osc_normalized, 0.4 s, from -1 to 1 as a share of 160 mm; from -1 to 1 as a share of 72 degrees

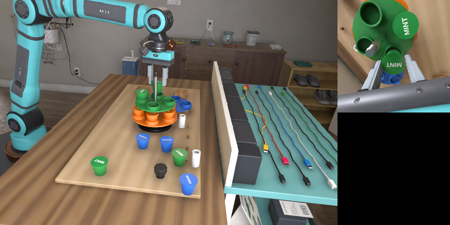R 776 -241 170, 0 -1 -100, -94 34 0, 46. Camera 820 -1137 492, 0 89 -45, 100 2 4

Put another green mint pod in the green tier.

[0.000, 0.000, -0.103, 0.009, -0.001, -0.002, 0.20]
